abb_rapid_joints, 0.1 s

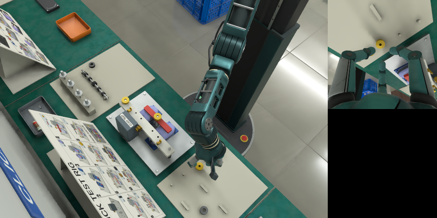R joints -26 24 61 34 -83 90, 447 231 71, 4 -10 -99, 38 -92 11, 40, tips 0 -28 152, 25 14 152, -25 14 153. Torso joints 838. Base. Camera 810 405 1051, -35 -37 -86, -76 65 3
MoveAbsJ [-26.2,24.0,60.5,34.0,-83.4,89.9], vmax, fine, tool0;
g_MoveTo 40.3;
Set_thumb [0.0,-28.2,152.4];
Set_index [24.7,14.2,152.0];
Set_middle [-24.9,14.4,152.8];
Set_torso [837.8];
Set_base [0.0,0.0,0.0];

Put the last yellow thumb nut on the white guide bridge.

MoveAbsJ [-26.1,24.4,58.1,34.5,-81.9,88.4], vmax, fine, tool0;
g_MoveTo 40.5;
Set_thumb [0.0,-28.7,152.0];
Set_index [23.8,14.1,152.0];
Set_middle [-24.9,14.5,152.7];
